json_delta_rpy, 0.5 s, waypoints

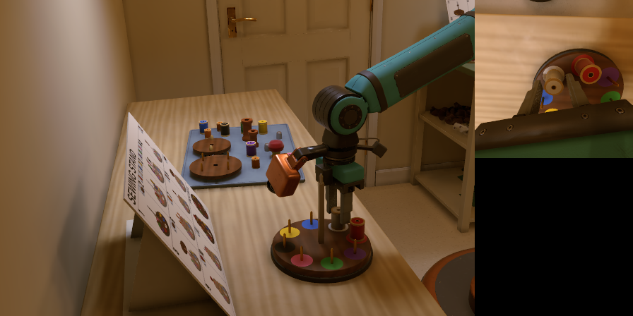R 596 -114 58, -1 0 -100, 13 99 0, 42. Camera 1229 633 601, -44 -81 -39, -87 50 -6

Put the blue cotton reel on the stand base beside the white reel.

{"arm": {"position": {"x": -1.4, "y": -18.1, "z": 31.1}}}
